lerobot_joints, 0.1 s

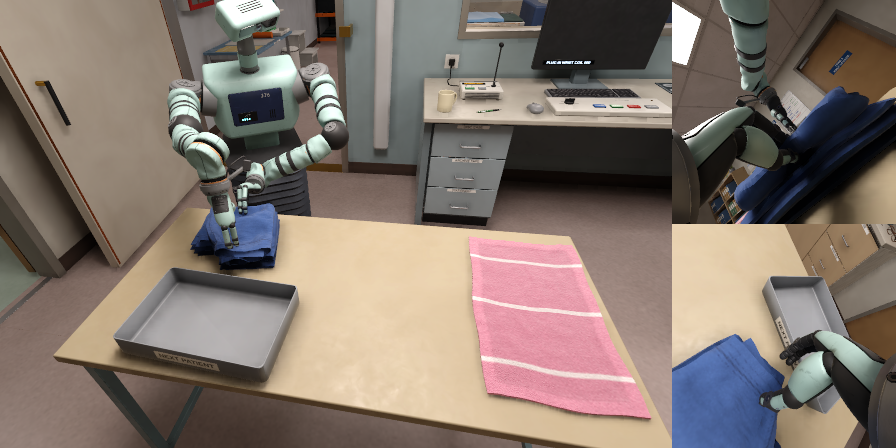R joints 98 22 -32 27 78 -105 56, 719 -144 115, -35 3 -94, 93 -8 -35, 53, tips 12 6 104, 17 72 105, 3 72 105. L joints 87 18 -97 97 7 -109 146, 547 -118 59, 83 -25 -50, -48 14 -86, 2, tips 12 -29 105, 18 -44 106, 3 -44 107. Torso joints 157. Base. Camera 1466 -75 653, -77 20 -60, 28 96 -5
{"right_j1.pos": 98.3, "right_j2.pos": 21.8, "right_j3.pos": -32.2, "right_j4.pos": 26.5, "right_j5.pos": 77.8, "right_j6.pos": -105.3, "right_j7.pos": 55.8, "right_grip.pos": 66, "right_thumb_x.pos": 12.2, "right_thumb_y.pos": 6.3, "right_thumb_z.pos": 104.1, "right_index_x.pos": 17.2, "right_index_y.pos": 71.8, "right_index_z.pos": 105.4, "right_middle_x.pos": 3.4, "right_middle_y.pos": 71.9, "right_middle_z.pos": 104.9, "left_j1.pos": 87.2, "left_j2.pos": 17.5, "left_j3.pos": -96.9, "left_j4.pos": 97.4, "left_j5.pos": 6.7, "left_j6.pos": -109.0, "left_j7.pos": 146.5, "left_grip.pos": 3, "left_thumb_x.pos": 12.4, "left_thumb_y.pos": -29.5, "left_thumb_z.pos": 105.0, "left_index_x.pos": 18.1, "left_index_y.pos": -44.4, "left_index_z.pos": 106.2, "left_middle_x.pos": 3.2, "left_middle_y.pos": -43.8, "left_middle_z.pos": 106.5, "t1.pos": 157.3, "forward.pos": 0.0, "left.pos": 0.0, "turn_left.pos": 0.0}

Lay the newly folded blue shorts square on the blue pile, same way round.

{"right_j1.pos": 100.6, "right_j2.pos": 20.4, "right_j3.pos": -32.8, "right_j4.pos": 20.7, "right_j5.pos": 76.5, "right_j6.pos": -101.9, "right_j7.pos": 52.1, "right_grip.pos": 66, "right_thumb_x.pos": 12.3, "right_thumb_y.pos": 6.3, "right_thumb_z.pos": 104.2, "right_index_x.pos": 17.2, "right_index_y.pos": 71.8, "right_index_z.pos": 105.4, "right_middle_x.pos": 3.4, "right_middle_y.pos": 71.7, "right_middle_z.pos": 104.8, "left_j1.pos": 87.1, "left_j2.pos": 17.5, "left_j3.pos": -96.9, "left_j4.pos": 97.3, "left_j5.pos": 6.6, "left_j6.pos": -109.0, "left_j7.pos": 146.5, "left_grip.pos": 0, "left_thumb_x.pos": 19.4, "left_thumb_y.pos": -73.8, "left_thumb_z.pos": 75.2, "left_index_x.pos": 14.1, "left_index_y.pos": -13.0, "left_index_z.pos": 86.6, "left_middle_x.pos": 5.0, "left_middle_y.pos": -26.7, "left_middle_z.pos": 96.0, "t1.pos": 157.3, "forward.pos": 0.0, "left.pos": 0.0, "turn_left.pos": 0.0}
